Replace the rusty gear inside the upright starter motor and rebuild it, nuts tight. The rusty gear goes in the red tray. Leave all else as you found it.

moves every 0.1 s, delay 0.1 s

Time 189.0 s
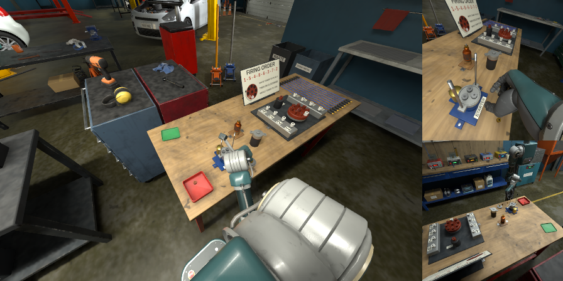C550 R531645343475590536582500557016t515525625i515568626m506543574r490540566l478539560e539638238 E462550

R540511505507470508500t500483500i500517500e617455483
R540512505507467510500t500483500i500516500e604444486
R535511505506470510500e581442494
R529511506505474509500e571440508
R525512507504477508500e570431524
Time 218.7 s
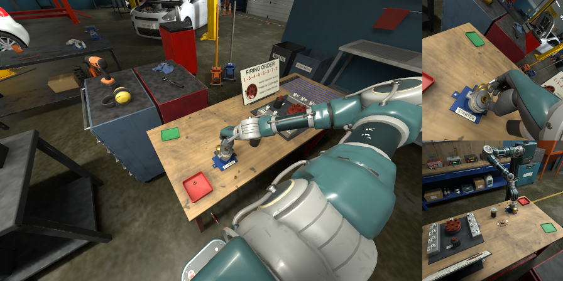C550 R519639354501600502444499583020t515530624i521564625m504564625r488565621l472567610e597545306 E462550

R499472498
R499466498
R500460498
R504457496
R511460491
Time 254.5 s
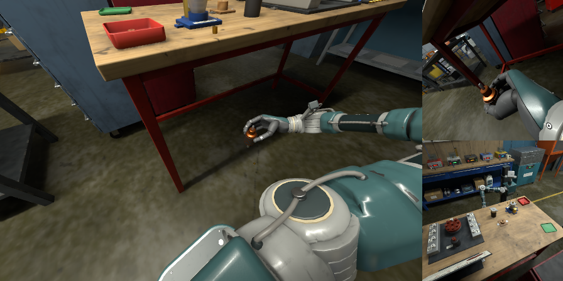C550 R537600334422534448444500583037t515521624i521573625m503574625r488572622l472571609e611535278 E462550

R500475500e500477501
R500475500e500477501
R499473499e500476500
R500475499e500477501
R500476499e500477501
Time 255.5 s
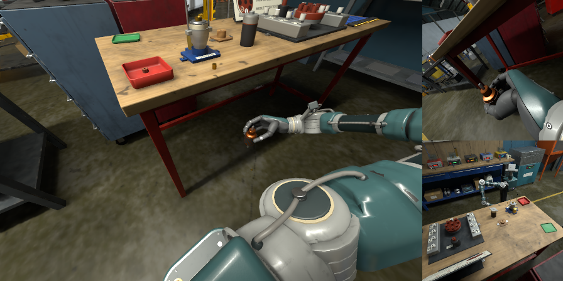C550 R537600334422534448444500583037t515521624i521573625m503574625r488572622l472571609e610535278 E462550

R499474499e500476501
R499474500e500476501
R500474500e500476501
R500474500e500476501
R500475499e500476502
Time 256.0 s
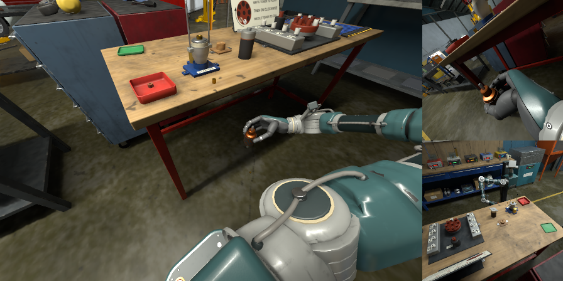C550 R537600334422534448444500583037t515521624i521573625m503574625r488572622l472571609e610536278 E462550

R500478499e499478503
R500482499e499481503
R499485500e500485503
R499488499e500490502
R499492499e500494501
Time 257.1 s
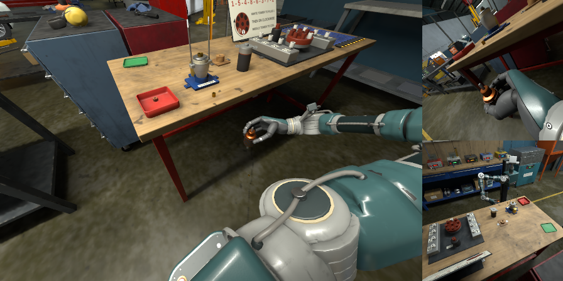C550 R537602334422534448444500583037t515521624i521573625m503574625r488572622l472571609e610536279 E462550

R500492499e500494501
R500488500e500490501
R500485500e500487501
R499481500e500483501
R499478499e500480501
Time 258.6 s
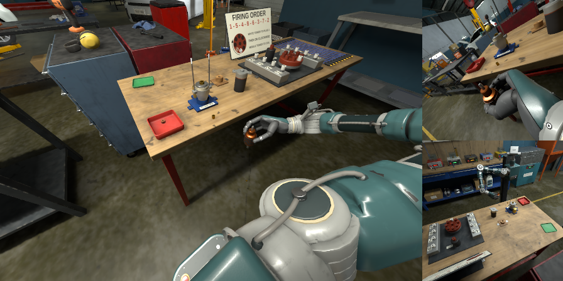C550 R537600334422534448444500583037t515521624i521573625m503574625r488572622l472571609e610537278 E462550

R500474500e500476501
R500474499e500476501
R500474499e500476501
R499473499e500475501
R499473499e500475501
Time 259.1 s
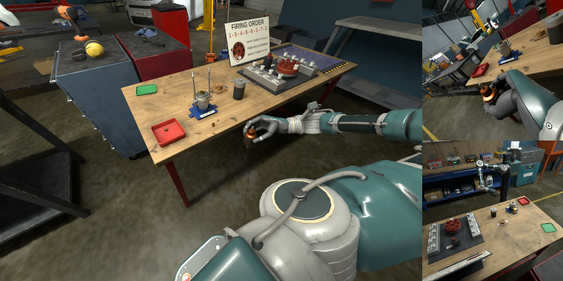C550 R537600334422534448444500583037t515521624i521573625m503574625r488572622l472571609e610537278 E462550

R499474499e500476501
R500474499e500476501
R500474499e500476501
R500473499e500476501
R499473499e500476501
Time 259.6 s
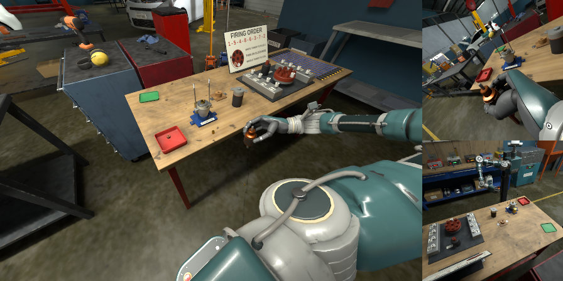C550 R537600334422534448444500583037t515521624i521573625m503574625r488572622l472571609e610537278 E462550

R499473499e500476501
R499473500e499475502
R500475500e499477501
R500479499e500481501
R500479499e500481501
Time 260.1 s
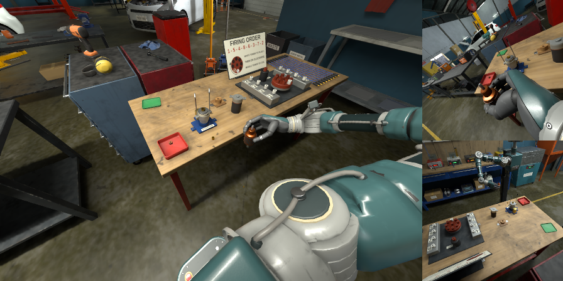C550 R537599334422534448444500583037t515521624i521573625m503574625r488572622l472571609e610535278 E462550

R499480499e500481502
R499478499e500480501
R499478499e500480501
R500478499e500480501
R500477499e500480501
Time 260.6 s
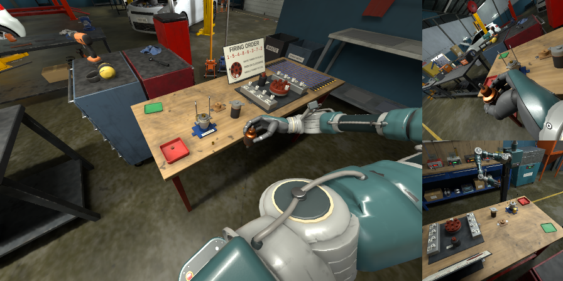C550 R537600334422534448444500583037t515521624i521573625m503574625r488572622l472571609e610536278 E462550

R499477499t504532489e500480501
R499477499e500479501
R499477499e500479501
R500476499e500478501
R499476499e500478501
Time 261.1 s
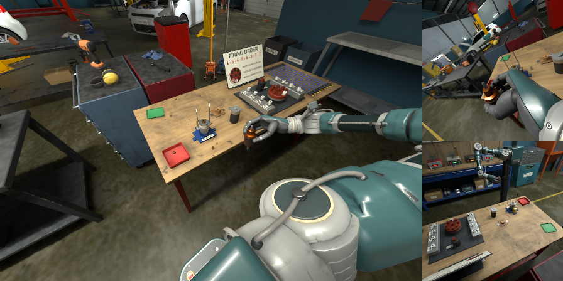C550 R537600334422534448444500583036t515522624i521572625m503574625r488571622l472571609e610536278 E462550

R499477499e500478502
R499479499e500479503
R500481499e500480504
R500485499e500485502
R499489499e499490502
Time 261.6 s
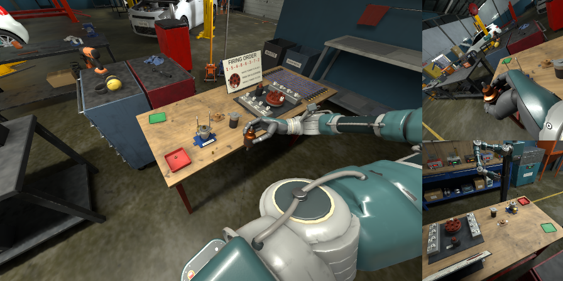C550 R537602334422534448444500583036t515522624i521572625m503574625r488571622l472571609e610537278 E462550

R499492499e499495501
hold
hold
hold
B501500500
B506500500
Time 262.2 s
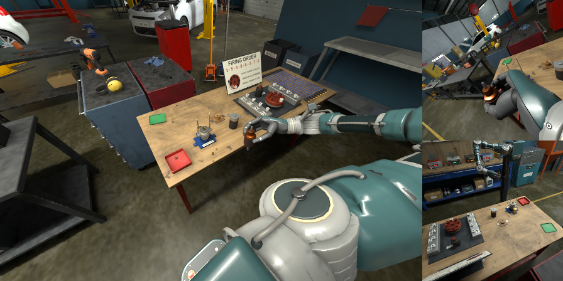C550 R537601334422534448444500583036t515522624i521572625m503574625r488571622l472571609e610535278 E462550

B517500500
B530500500
B541501501
B550501502
B555501502
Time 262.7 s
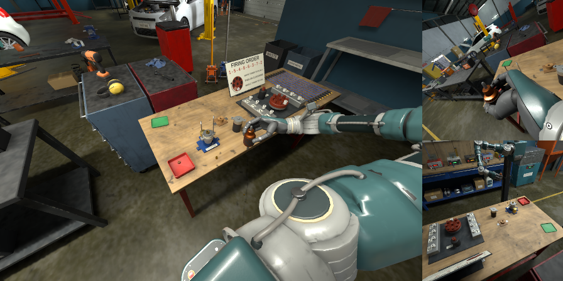C550 R536601335422534448444500583036t515522624i521572625m503574625r488571622l472571609e611536277 E462550

B558500501
B556500501
R500498498 B552500501
B544501501
B535501500
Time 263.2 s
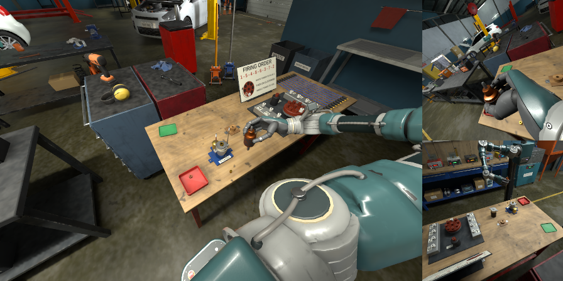C550 R537601334422534448444500583036t515522624i521572625m503574625r488571622l472571609e612535276 E462550

B524501500
B512500500
hold
hold
hold
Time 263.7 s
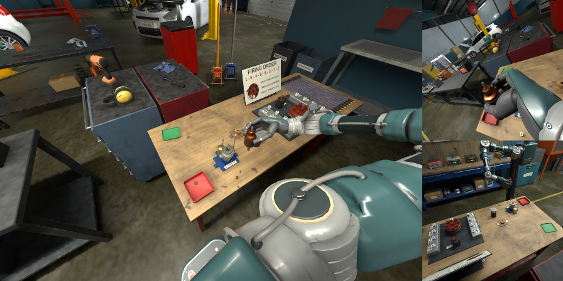C550 R537601333422534448444500583036t515522624i521572625m503574625r488571622l472571609e610535277 E462550

hold
hold
hold
hold
hold
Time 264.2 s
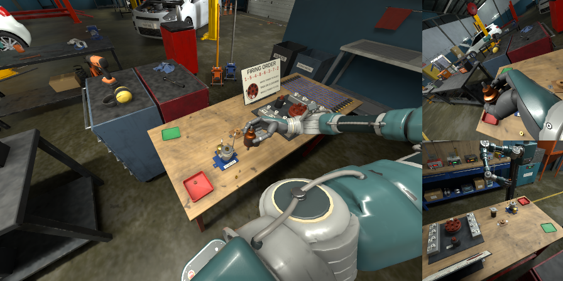C550 R537601334422534448444500583036t515522624i521572625m503574625r488571622l472571609e610535278 E462550

R492496508502500500500
R484494519504500501500
R476493530505501502500
R472494536506501502500
R470497538507501502500
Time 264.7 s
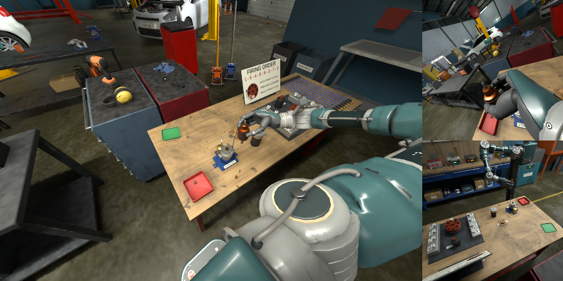C550 R530600343421535450445495583036t515522624i521572625m503574625r488571622l472571609e609538283 E462550

R472503536507501502500
R480516525505501502500
R490529512504501501500
R497536502
R500536499501501500500
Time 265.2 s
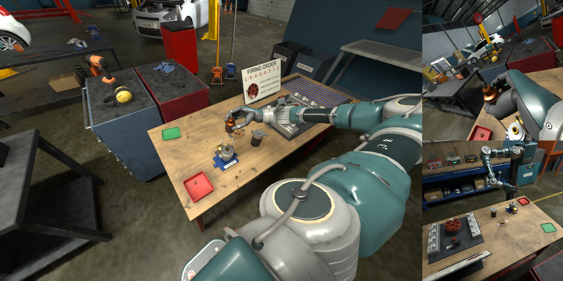C550 R520608356420538454446486583036t515522624i521572625m503574625r488571622l472571609e604548296 E462550

R500531498
R500526499
R500520499
R500518498
R500516498
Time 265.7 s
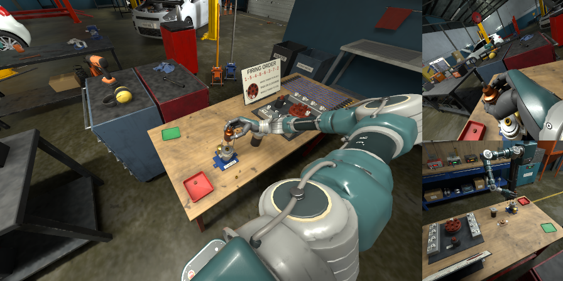C550 R520622356419537454446486583036t515522624i521572625m503574625r488571622l472571609e599553303 E462550

R500515498
R500509498
hold
hold
hold
hold
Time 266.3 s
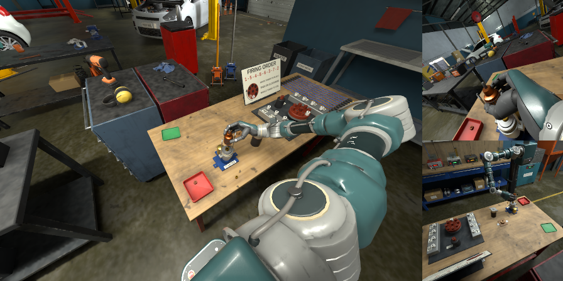C550 R520628356419537454446486583036t515522624i521572625m503574625r488571622l472571609e597556306 E462550

hold
R499498498
R499498497
hold
Rt503531490i500483496m500489497r500495499
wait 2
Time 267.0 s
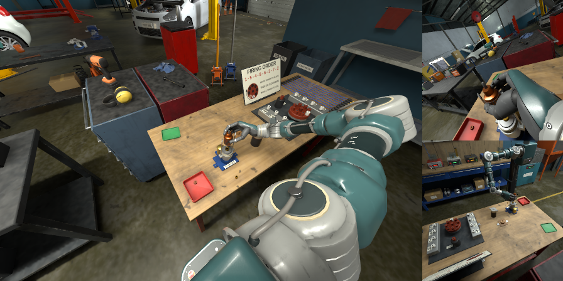C550 R520628355420537454446486583036t515522624i521572625m503574625r487571622l472571609e597556306 E462550

R501500498501500499500t503530490i499484496m501490497
R501503497t503528491i499485496m501491497
R501505497501500499500t503527492
R500505497
hold
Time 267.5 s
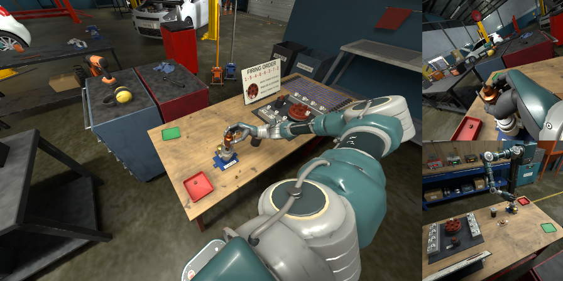C550 R520630355420539454446486583036t515522624i521572625m503574625r487570621l472571609e597556306 E462550

R500500498
hold
Rt503529491r501496499
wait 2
R499498499501501501500t503530490i500484496
R499498498501501502500
hold
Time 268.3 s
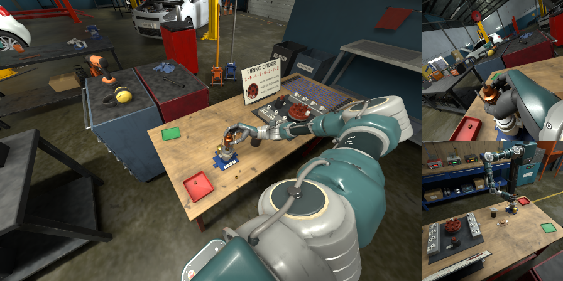C550 R520631355419538455447485583036t515522624i521572625m503573625r488570621l472571609e597557307 E462550

R500499498
R500500499
R500501499
R500502498
R500502498
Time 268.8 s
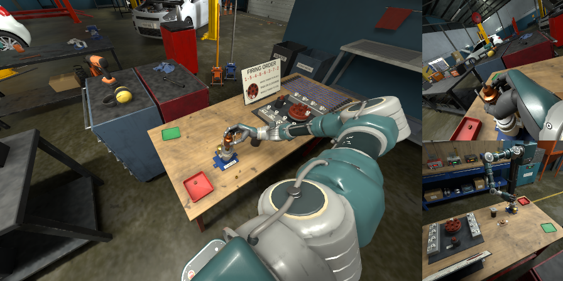C550 R520631355419538455447484583036t515522624i521572625m503573625r488570621l472571609e596558307 E462550

R500502498
R500502499
R500502499
R500501498
hold
